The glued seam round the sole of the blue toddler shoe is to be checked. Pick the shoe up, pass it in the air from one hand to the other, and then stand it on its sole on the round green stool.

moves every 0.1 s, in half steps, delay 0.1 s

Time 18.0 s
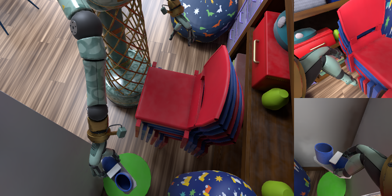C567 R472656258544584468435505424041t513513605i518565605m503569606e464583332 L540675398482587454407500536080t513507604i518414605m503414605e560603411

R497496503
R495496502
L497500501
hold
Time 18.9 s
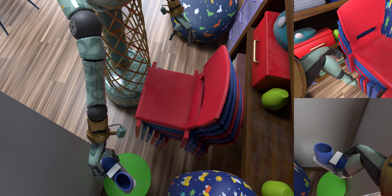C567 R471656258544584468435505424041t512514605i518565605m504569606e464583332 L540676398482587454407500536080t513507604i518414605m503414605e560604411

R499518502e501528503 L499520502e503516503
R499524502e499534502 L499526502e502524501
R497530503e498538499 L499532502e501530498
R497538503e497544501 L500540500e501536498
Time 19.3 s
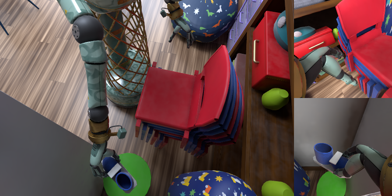C567 R472661258544584468435505424041t512513605i518565605m504569606e464588332 L540680398482587454407500536080t513507604i518414605m503414605e560607411

R497544503e497552501 L500546500e499540497
R497546503e497554501 L497546501e498542499
R499542502e497550501 L497544501e499540497
R499538502e497548501 L499542502e501540498
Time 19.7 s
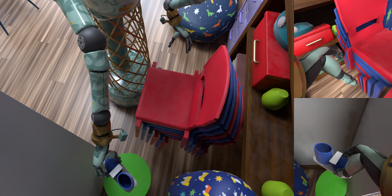C567 R471672258544584468435505424041t512513605i518565605m504569606e464600332 L540691398482587454407500536080t513507604i518414605m503414605e559619411

R499538504e498544499 L499540502e501538498
R499538504e498544499 L499538502e501538498
R497538501t504531491e498544499 L500538500e501538498
R497542501e497550501 L498544499e501542498
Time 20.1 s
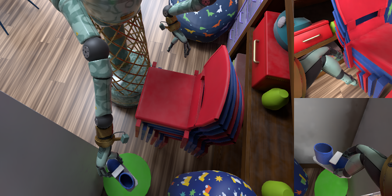C567 R471680258544584468435505424041t512513605i518565605m504569606e464607332 L540699398482587454407500536080t513507604i518414605m503414605e559626411

R499542504e497550501 L497546501e500542500
R499538504e497544501 L499540502e500538500
R497536503e498542499 L499536502e501536498
R497536503e498542499 L499536502e501536496
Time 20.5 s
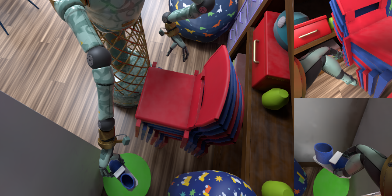C567 R472689258544584468435505424041t513513605i518565605m504569606e464616332 L540708398482587454407500536080t513507604i518414605m503414605e559635412

R497534501e498542499 L500538500e501536498
R499534502e498542499 L500538500e501536498
R499536504e498542499 L497538501e501538498
R499540504e497548501 L497542501e501540498
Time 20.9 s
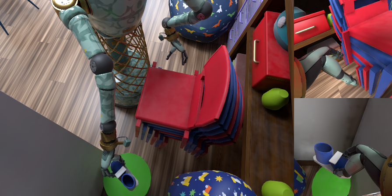C567 R471697258544584468435505424041t513513605i518565605m504569606e464625332 L540717398482587454407500536080t513507604i518414605m503414605e559643411

R499540502e497548501 L499542502e500540500
R497538501e498546499 L500540500e501538498
R497536501e498542499 L500538500e503536499
R499540502e498546499 L499540502e501538498
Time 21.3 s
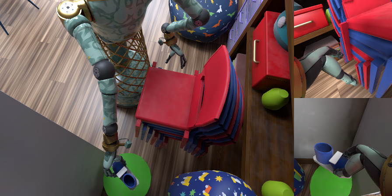C567 R471706258544584468435505424041t513513605i518565605m504569606e464634332 L540726398482587454407500536080t513507604i518414605m503414605e559653411

R499540504e498546499 L499540502e501540498
R499540504e498546499 L500542500e501540498
R499538502e498544499 L500540500e501538498
R499538502e498544499 L497540501e501540498
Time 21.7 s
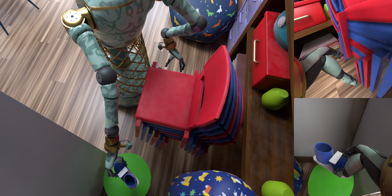C567 R471717258544584468435505424041t513513605i518565605m504569606e464645332 L540736398482587454407500536080t513507604i518414605m503414605e559664411

R497540501e498546499 L497542501e500540500
R499540502e498546499 L500542500e500540500
R499540504e498544499 L500540500e501538498
R499538504e498542499 L499538502e501538498
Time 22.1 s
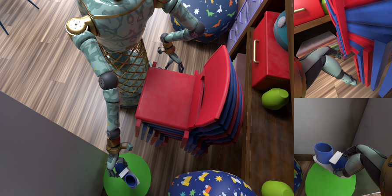C567 R471725258544584468435505424041t513513605i518565605m504569606e464652332 L540744398482587454407500536080t513507604i518414605m503414605e559671411

R499538502e496544499 L499540502e501540498
R497540501e496546499 L500542500e501540498
R497540501e498546499 L500542500e500540500
R499540502e498546499 L500542500e500540500
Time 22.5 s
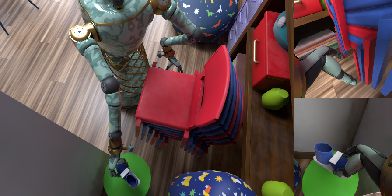C567 R471734258544584468435505424041t513513605i518565605m504569606e464661332 L540753398482587454407500536080t513507604i518414605m503414605e559680411

R499538502e498544499 L497540501e501540498
R499538502e498542499 L497538501e501540498
R499534502e500540500 L500536500e503538499
R499530502e501534498 L500532500e504534500
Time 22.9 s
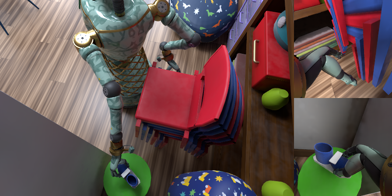C567 R471743258544584468435505424041t513513605i518565605m504569606e464670332 L539762398482587454407500536080t513507604i518414605m503414605e559689411

R499524502e501526498 L500526500e504528500
R497516501e498520499 L500518500e501518498
R497510501e496516499 L499512502e499510497
Re498510499 Le498504499
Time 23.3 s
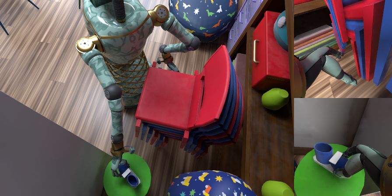C567 R471748258544584468435505424041t513513605i518565605m504569606e464676332 L540768398482587454407500536080t513507604i518414605m503414605e560696411

hold
hold
hold
R499502502
R500506500498502499500
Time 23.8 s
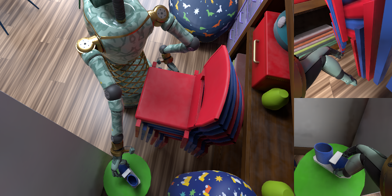C567 R471749258544584468435505424041t513513605i518565605m504569606e464676332 L540768398482587454407500536080t513507604i518414605m503414605e560696411

R503508499496504499500
R503508497494502498500
R501508496494502500500
R503510499
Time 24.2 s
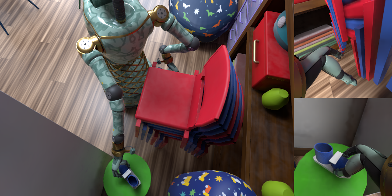C567 R472751257544583465434504425041t513513605i518565605m504569606e465680333 L540768398482587454407500536080t513507604i518414605m503414605e560696411

R504510501
R499510502
R497508503
R497506501
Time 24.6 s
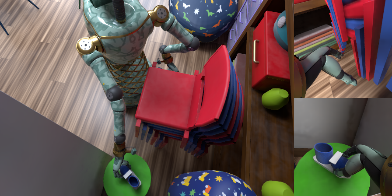C567 R473753257544582464433502426041t513513605i518565605m504569606e464685334 L540768398482587454407500536080t513507604i518414605m503414605e560696411

R499504502
R499508502
R497510501501500498500
R497500501500500500500
